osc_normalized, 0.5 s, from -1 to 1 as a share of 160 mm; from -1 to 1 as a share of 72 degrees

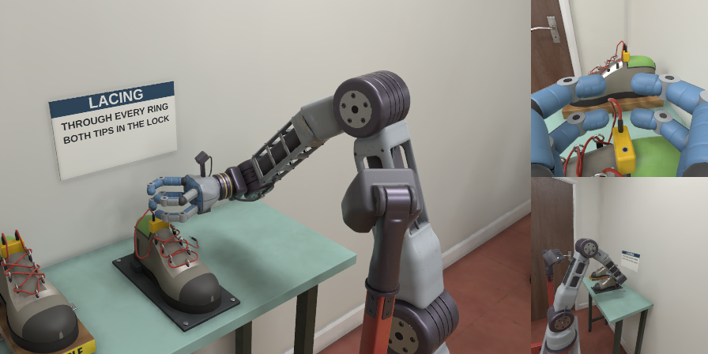R 753 353 186, 3 100 -1, 100 -3 0, 20, tips 18 -18 131, 18 18 131, -18 18 131, -18 -18 131. Base. Camera -189 696 697, 76 -51 -41, -55 -84 2

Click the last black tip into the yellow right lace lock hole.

[0.111, -0.388, -0.009, -0.251, -0.200, 0.089, 0.68, 0.000, 0.000, 0.000, 0.000, 0.000, 0.000, 0.000, 0.000, 0.000, 0.000, 0.000, 0.000, 0.000, 0.000, 0.000]
